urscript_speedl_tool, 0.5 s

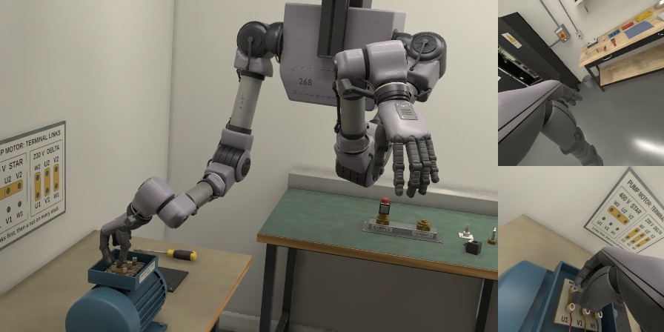R -293 660 1463, 0 100 1, -89 0 46, 13, tips 14 33 124, 22 59 125, 5 63 126, -12 41 59, -27 39 53. L 271 284 1053, 0 100 0, -24 0 97, 96, tips 15 12 123, 26 -105 124, 5 -106 125, -16 -106 122, -40 -102 103. Base. Camera 883, 2 26 97, 100 -7 0

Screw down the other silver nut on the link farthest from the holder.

speedl(in_tool([-0.004, 0.001, -0.001, 0.01, 0.00, -1.67]), a=5) # right
rq_move(222) # right
set_thumb([0.000, 0.000, 0.000]) # right
set_index([0.000, 0.000, 0.000]) # right
set_middle([0.000, 0.000, 0.000]) # right
set_ring([0.000, -0.003, 0.008]) # right
set_little([0.001, -0.003, 0.010]) # right
speedl(in_tool([0.000, 0.000, 0.000, 0.00, 0.00, 0.00]), a=5) # left
rq_move(0) # left
set_thumb([0.000, 0.000, 0.000]) # left
set_index([0.000, 0.000, 0.000]) # left
set_middle([0.000, 0.000, 0.000]) # left
set_ring([0.000, 0.000, 0.000]) # left
set_little([0.000, 0.000, 0.000]) # left
set_base([0.000, 0.000, 0.000])
